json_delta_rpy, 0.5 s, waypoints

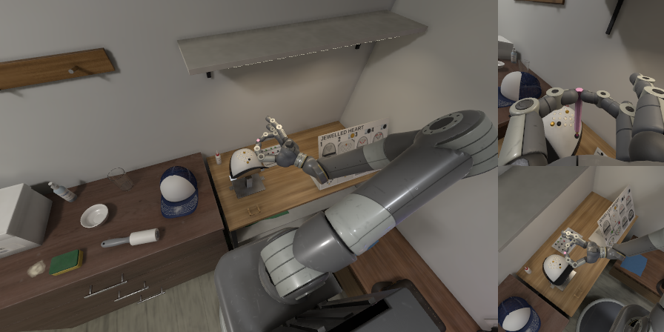R 532 -131 1112, 81 58 3, 55 -79 27, 3, tips 0 -17 158, 30 94 176, 0 9 161, -30 95 177. Camera 8 128 1709, 56 -23 -80, -38 -93 0

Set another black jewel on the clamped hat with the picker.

{"arm": {"position": {"x": -34.4, "y": 75.6, "z": -2.3}, "rotation": {"roll": -4.7, "pitch": -9.4, "yaw": 15.5}, "grip": 0.00, "thumb": {"thumb_x": 0.0, "thumb_y": 7.2, "thumb_z": -3.3}, "middle": {"middle_x": 0.0, "middle_y": -14.1, "middle_z": -9.1}}}
